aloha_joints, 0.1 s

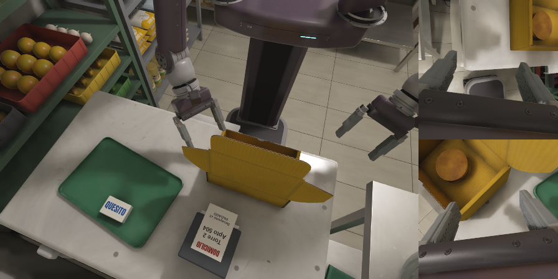R joints 9 23 47 97 105 33 19, 465 -132 123, 40 47 -79, 78 -63 2, 94. L joints 35 17 48 110 101 36 35, 380 258 127, 47 -37 -80, -25 -93 28, 94. Torso joints 814. Base. Camera 770 -11 682, -46 -17 -87, -30 95 -3
[0.615, 0.297, 0.845, 1.919, 1.757, 0.620, 0.617, 1.00, 0.149, 0.407, 0.812, 1.696, 1.835, 0.569, 0.323, 0.99, 0.814, 0.000, 0.000, 0.000]

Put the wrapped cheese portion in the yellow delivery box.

[0.614, 0.295, 0.845, 1.920, 1.757, 0.619, 0.617, 1.00, 0.229, 0.414, 0.831, 1.668, 1.919, 0.563, 0.315, 0.99, 0.814, 0.000, 0.000, 0.000]
